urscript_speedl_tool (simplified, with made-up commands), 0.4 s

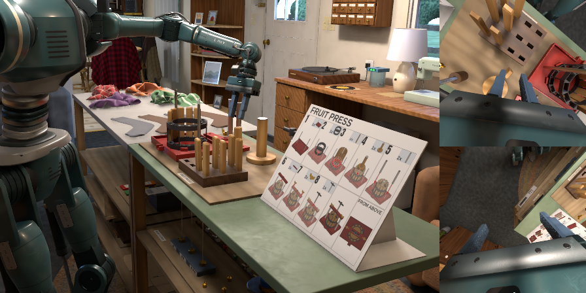R -192 -1 951, 0 100 0, 24 0 97, 110. L 60 339 1563, -22 94 -25, -74 1 67, 30. Base. Camera 519, 0 28 96, 100 -1 0

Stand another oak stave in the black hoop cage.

right: speedl(in_tool([0.000, 0.000, 0.000, 0.00, 0.00, 0.00]), a=5)
right: rq_move(0)
left: speedl(in_tool([-0.007, -0.018, 0.021, -0.21, -0.62, 1.02]), a=5)
left: rq_move(186)
set_base([0.000, 0.000, 0.000])
